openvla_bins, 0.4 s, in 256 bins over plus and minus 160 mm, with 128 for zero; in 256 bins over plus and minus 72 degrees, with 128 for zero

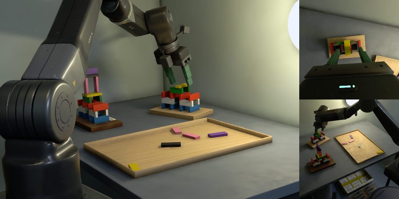R 102 -62 1621, 31 82 47, 74 10 -66, 60. Camera 1194, -5 -98 -20

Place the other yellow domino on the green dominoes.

107 129 54 117 131 145 140
